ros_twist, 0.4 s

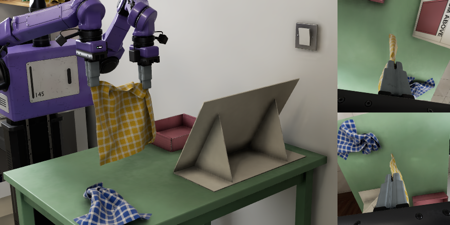R 565 -75 320, 0 0 -100, -100 -1 0, 2. L 563 109 281, 1 0 -100, 100 1 1, 3. Base. Camera 1954 -828 685, -77 57 -28, 60 80 -3

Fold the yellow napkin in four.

right_twist: {linear: {x: 0.031, y: 0.012, z: -0.036}, angular: {x: 0.00, y: 0.00, z: 0.00}}
right_gripper: {position: 0.000}
left_twist: {linear: {x: 0.030, y: 0.030, z: -0.034}, angular: {x: 0.00, y: 0.00, z: 0.00}}
left_gripper: {position: 0.000}
cmd_vel: {linear: {x: 0.000, y: 0.000}, angular: {z: 0.000}}
